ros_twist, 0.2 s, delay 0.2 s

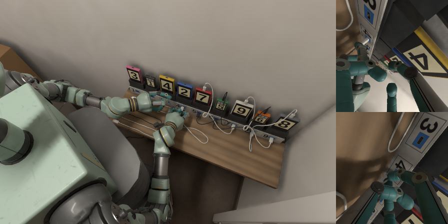R 499 48 833, 76 39 -52, 47 21 86, 14, tips 0 28 100, 7 -5 137, -7 -5 137. L 473 103 919, 90 -38 -20, 42 86 27, 10, tips 0 0 147, 16 -10 108, -17 -10 109. Base. Camera 169 -295 1705, 28 39 -88, 75 -66 -5

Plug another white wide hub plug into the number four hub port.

right_twist: {linear: {x: 0.010, y: 0.005, z: 0.003}, angular: {x: 0.00, y: 0.00, z: 0.00}}
right_gripper: {position: 0.003}
right_thumb: {thumb_x: 0.000, thumb_y: 0.000, thumb_z: 0.000}
right_index: {index_x: 0.000, index_y: 0.000, index_z: 0.000}
right_middle: {middle_x: -0.015, middle_y: -0.008, middle_z: 0.003}
left_twist: {linear: {x: -0.004, y: -0.002, z: 0.002}, angular: {x: 0.00, y: 0.00, z: 0.00}}
left_gripper: {position: 0.010}
left_thumb: {thumb_x: 0.000, thumb_y: 0.000, thumb_z: 0.000}
left_index: {index_x: 0.000, index_y: 0.000, index_z: 0.000}
left_middle: {middle_x: 0.000, middle_y: 0.000, middle_z: 0.000}
cmd_vel: {linear: {x: -0.002, y: -0.001}, angular: {z: 0.00}}
